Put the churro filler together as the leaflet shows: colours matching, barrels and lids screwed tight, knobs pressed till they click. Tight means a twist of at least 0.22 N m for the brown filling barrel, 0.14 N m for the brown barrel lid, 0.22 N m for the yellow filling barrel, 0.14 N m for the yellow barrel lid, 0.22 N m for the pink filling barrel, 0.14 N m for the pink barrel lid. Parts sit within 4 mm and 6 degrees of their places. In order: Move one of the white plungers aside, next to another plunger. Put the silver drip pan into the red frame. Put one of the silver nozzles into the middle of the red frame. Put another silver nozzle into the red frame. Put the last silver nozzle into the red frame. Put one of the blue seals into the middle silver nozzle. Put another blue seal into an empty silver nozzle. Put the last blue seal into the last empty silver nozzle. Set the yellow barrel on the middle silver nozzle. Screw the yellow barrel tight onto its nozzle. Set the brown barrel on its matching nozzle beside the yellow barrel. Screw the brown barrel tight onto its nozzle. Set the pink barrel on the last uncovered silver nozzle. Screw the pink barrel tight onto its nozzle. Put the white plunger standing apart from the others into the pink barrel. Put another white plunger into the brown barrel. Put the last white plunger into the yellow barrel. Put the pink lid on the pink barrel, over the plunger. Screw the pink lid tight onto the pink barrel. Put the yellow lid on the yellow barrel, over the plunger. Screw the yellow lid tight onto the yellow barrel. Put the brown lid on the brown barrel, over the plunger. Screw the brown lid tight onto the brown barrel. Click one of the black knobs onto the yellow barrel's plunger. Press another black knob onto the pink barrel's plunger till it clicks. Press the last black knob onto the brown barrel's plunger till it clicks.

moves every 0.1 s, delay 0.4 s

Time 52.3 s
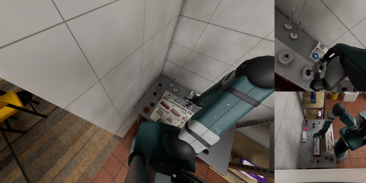C559 R617691331496600495568507573021t517521607i517571608m506545563e587551293

R500520501
R500521500
R500520499
R500518499
R500514500
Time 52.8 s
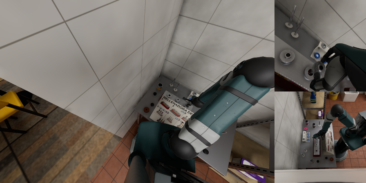C559 R617697332495600495568507573021t517521607i517571608m506545563e591557297

R500508500
R500503500
hold
hold
